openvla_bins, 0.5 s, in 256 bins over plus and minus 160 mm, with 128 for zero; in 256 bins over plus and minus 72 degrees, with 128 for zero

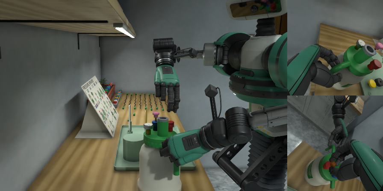R 89 39 838, 0 98 21, 6 21 -98, 7, tips 15 35 124, 24 59 126, 6 56 125, -10 43 56, -22 42 51. L 91 151 737, -5 40 91, 97 -20 14, 21, tips 15 -29 124, 24 -65 126, 6 -65 126, -10 -40 66, -22 -39 59. Base. Camera 474, 1 -98 -20

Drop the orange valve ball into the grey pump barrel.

108 136 96 128 132 129 0 128 128 128 128 128 128 128 128 128 128 128 128 128 128 128 128 128 128 128 128 128 54 128 128 128 128 128 128 128 128 128 128 128 128 128 128 128 128 128 128
